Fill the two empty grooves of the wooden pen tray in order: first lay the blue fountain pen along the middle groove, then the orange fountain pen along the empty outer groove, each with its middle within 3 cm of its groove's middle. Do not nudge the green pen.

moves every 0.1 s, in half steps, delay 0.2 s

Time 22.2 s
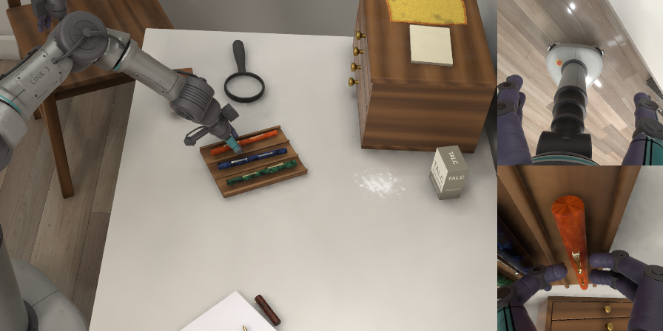C547 R502780525546586522457500590017t500484584i508513584m492512585e435713516 L422730539500600500569500427083t500550596i508451597m492451597e375689569

R500490500e504482494
R500486498e504482494
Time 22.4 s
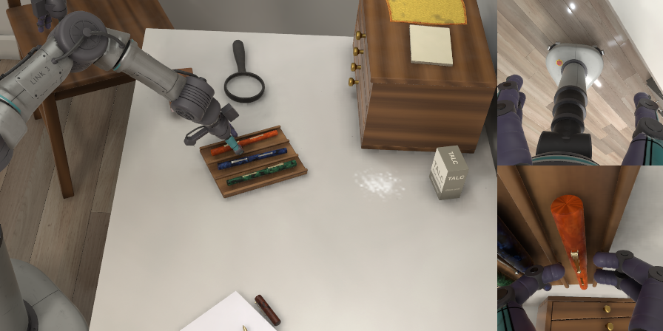C547 R502780525546586522457500590020t500483584i508515584m492515585e435713516 L422730539500600500569500427083t500550596i508451597m492451597e375689569

R500474498e500474494
R496462498e497462492
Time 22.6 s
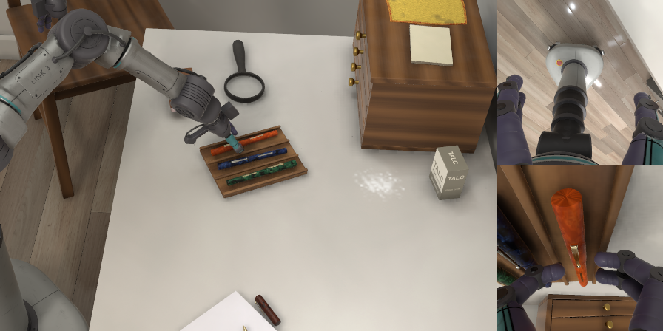C547 R502779525546586522457500590021t500483584i508515584m492516585e436711515 L422730539500600500569500427083t500550596i508451597m492451597e375689569

R487446493497500508500e493450489
R477434488493500517500e485442487
